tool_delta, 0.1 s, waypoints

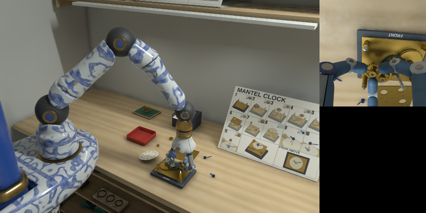R 91 715 883, 1 100 0, -51 1 86, 22, tips 0 -19 132, 17 10 131, -16 9 131. Base. Camera 766, 0 45 89, 100 0 0

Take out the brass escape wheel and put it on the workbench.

R500500467500500501485t500502499i497498499m502499499
